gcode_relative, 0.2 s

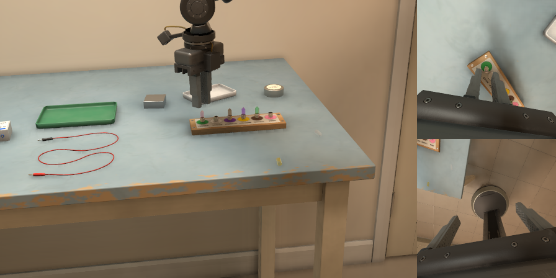R 385 -36 320, 0 0 -100, 0 -100 0, 110. L 706 279 67, 0 0 -100, 24 -97 0, 20. Camera -238 920 489, 75 -52 -41, -58 -81 -3

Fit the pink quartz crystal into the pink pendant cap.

T2 G91 G1 X-0.1 Y-0.3 Z-1.6
